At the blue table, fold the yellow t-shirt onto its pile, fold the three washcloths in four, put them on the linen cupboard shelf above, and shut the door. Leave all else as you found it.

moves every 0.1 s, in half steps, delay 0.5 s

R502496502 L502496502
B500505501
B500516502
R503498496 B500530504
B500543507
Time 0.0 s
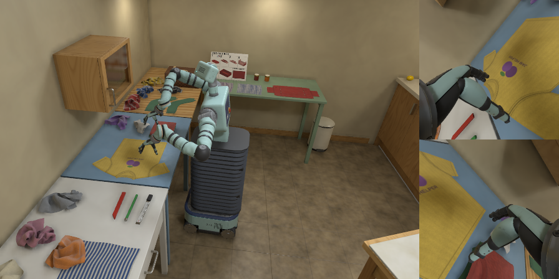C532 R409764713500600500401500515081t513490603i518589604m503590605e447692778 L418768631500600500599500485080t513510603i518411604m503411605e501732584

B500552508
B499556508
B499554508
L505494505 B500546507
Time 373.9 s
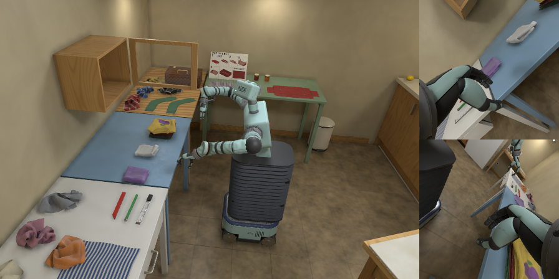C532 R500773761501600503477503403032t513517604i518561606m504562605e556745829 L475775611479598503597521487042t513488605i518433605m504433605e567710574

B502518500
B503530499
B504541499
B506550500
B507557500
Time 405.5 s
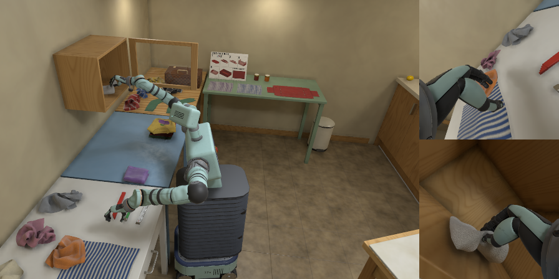C532 R343699726423564510437423507001t505528603i518538604m502545609e449732735 L400775501479598499598521505042t513488605i518433605m504433605e498710481

R508502499
hold
R504498501
hold
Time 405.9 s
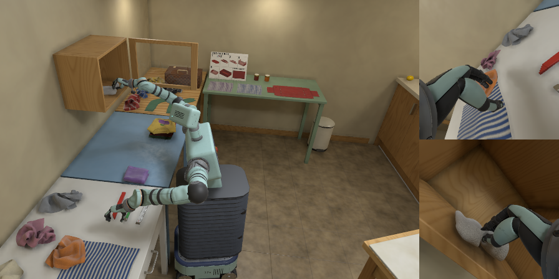C532 R347703725424565509436424507001t505528603i518538604m502545609e455731737 L400775501479598499598521505042t513488605i518433605m504433605e498710481

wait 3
R502498502
hold
R502498500
hold
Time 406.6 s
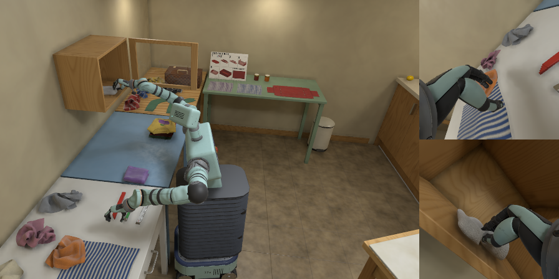C532 R347704725425565509435424507001t505528603i518538604m502545609e456731738 L400775501479598499598521505042t513488605i518433605m504433605e498710481

hold
Rt512538480i495477485m503480487
R504496501t510528488i497487492m502488491
R504494501t508506498i500508501m501506498
R502494500t507490501i500520501m500513498
Rt508487501i499520500m498514498
Rt506486501i498519498m498512497
R504496501t502493501i499509500m499505499
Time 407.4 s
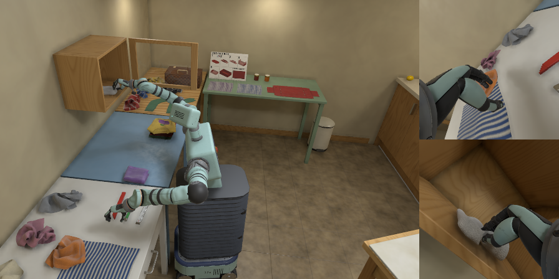C532 R347704725425566509435424507001t505528603i518538604m502545609e456731738 L400775501479598499598521505042t513488605i518433605m504433605e498710481

Rt500498500i500502500
Rt499501500i500498501
hold
hold
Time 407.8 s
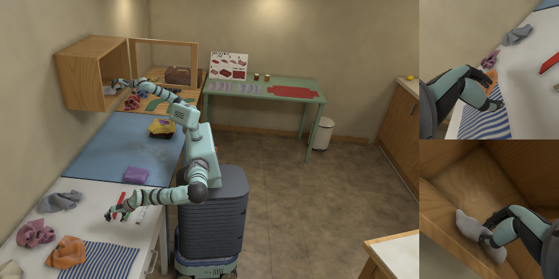C532 R347703725425566509435425507021t512522604i518555605m504557606e456731738 L400775501479598499598521505042t513488605i518433605m504433605e498710481

hold
hold
hold
hold
R508498499
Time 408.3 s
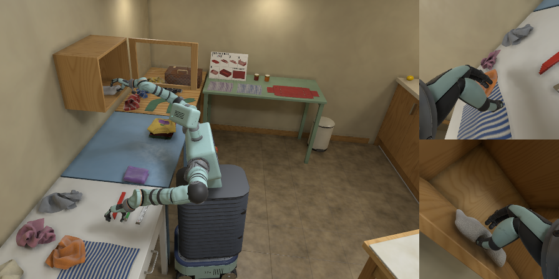C532 R347703725425566509435425507033t513517604i517562605m503562605e456731738 L400775501479598499598521505042t513488605i518433605m504433605e498710481

R512496500
R520494501
R525496497
R529494496
R529492496
R529490496500502500500
R529490498
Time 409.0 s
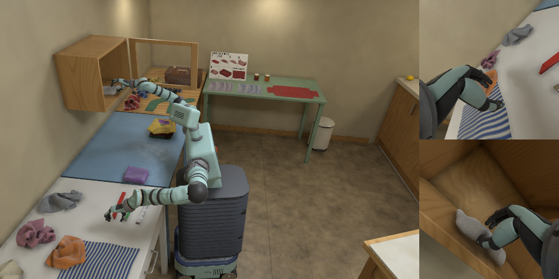C532 R348703725425566509435424507033t513517604i517562605m503562605e457731738 L400775501479598499598521505042t513488605i518433605m504433605e498710481

R527488495500502500500
R527486495498502498500
R527484494498502498500
R527484494500502498500
